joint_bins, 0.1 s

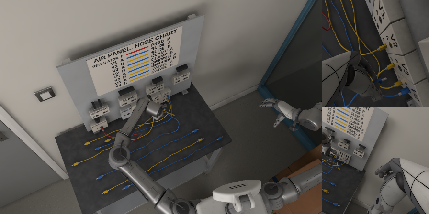R joints 63 96 -11 107 -71 81 -152, 455 -298 397, 16 24 -96, 94 27 23, 104, tips 9 -10 133, 25 112 135, 6 113 135, -11 113 131. L joints 86 63 -80 81 -80 61 -26, 744 182 108, 53 -69 -49, 13 -51 85, 0, tips 18 -40 122, 19 -62 123, 7 -49 68, -11 -47 60. Torso joints 527. Base. Camera -90 383 1598, 49 -11 -87, -17 -98 2

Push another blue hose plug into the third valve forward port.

129 128 128 128 128 129 128 255 128 128 128 128 128 128 128 128 128 128 128 128 131 127 122 124 132 125 126 0 128 126 127 128 130 127 128 128 128 128 128 128 127 128 128 128
